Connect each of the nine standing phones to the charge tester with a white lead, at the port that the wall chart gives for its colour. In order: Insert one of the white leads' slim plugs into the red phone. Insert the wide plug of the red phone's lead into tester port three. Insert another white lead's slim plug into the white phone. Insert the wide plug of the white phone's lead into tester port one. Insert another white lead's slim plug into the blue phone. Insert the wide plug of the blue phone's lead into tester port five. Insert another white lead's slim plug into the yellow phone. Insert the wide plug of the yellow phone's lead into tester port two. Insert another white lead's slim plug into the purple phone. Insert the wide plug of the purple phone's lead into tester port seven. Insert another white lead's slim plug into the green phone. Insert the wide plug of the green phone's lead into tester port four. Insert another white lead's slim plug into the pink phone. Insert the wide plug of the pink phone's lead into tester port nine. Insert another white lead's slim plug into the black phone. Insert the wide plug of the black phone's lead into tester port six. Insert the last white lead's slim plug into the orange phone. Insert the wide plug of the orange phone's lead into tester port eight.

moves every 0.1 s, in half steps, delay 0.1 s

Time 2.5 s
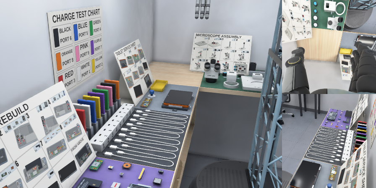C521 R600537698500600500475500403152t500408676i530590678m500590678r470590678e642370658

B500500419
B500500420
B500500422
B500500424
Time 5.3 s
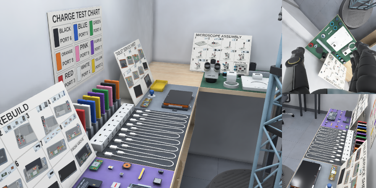C521 R728537664500600500412500452152t500408676i530590678m500590678r470590678e729369606

B437500500
B441500500
B448500500
B457500500
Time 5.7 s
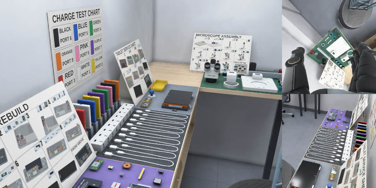C521 R741537641500600500412500452152t500408676i530590678m500590678r470590678e743369583

B468500499
B481500499
B493500501
B499500506
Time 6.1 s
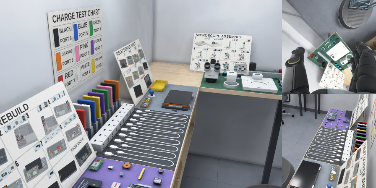C521 R747537630500600501412500452152t500408676i530590678m500590678r470590678e750369570

B500500514
B500500523
R498498498 B501500532
B501500540
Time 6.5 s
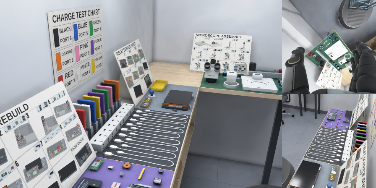C521 R741537634500600500415500448152t500408676i530590678m500590678r470590678e747370572

R496500503 B500500548
B500500555
B500500561
B500500566
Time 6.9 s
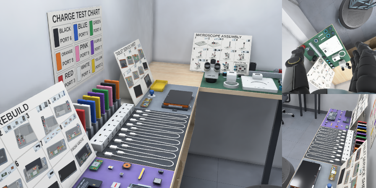C521 R720537642500600500424500435152t500408676i530590678m500590678r470590678e736369581

B500500570
R498500499 B500500574
B500500577
B500500578
